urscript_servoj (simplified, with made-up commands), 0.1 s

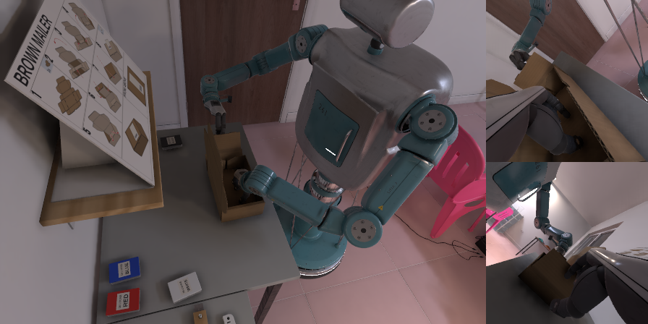R joints 5 51 -7 97 128 -64 -92, 410 -241 87, 22 62 -75, 16 74 66, 29, tips 15 16 124, 15 77 125, 7 44 74. L joints 50 18 -59 91 65 -67 -51, 444 -19 18, 16 -4 -99, 20 98 0, 26, tips 15 -18 125, 15 -75 126, 6 -44 74. Torso joints 280. Base. Camera 776 473 822, -38 -56 -73, -87 48 9
right: servoj([0.0950, 0.8847, -0.1264, 1.6988, 2.2400, -1.1113, -1.6090])
right: rq_move(178)
right: set_thumb([0.015, 0.016, 0.124])
right: set_index([0.015, 0.077, 0.125])
right: set_middle([0.007, 0.044, 0.074])
left: servoj([0.8736, 0.3079, -1.0308, 1.5915, 1.1400, -1.1738, -0.8876])
left: rq_move(186)
left: set_thumb([0.015, -0.018, 0.125])
left: set_index([0.015, -0.075, 0.126])
left: set_middle([0.006, -0.044, 0.074])
set_torso([0.280])
set_base([0.000, 0.000, 0.0000])

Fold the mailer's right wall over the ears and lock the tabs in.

right: servoj([0.1310, 0.8626, -0.1675, 1.7615, 2.1929, -1.0460, -1.5370])
right: rq_move(177)
left: servoj([0.8642, 0.3058, -1.0335, 1.5684, 1.1439, -1.1618, -0.9078])
left: rq_move(193)
left: set_thumb([0.015, -0.022, 0.125])
left: set_index([0.016, -0.077, 0.126])
set_base([0.000, 0.000, -0.0005])
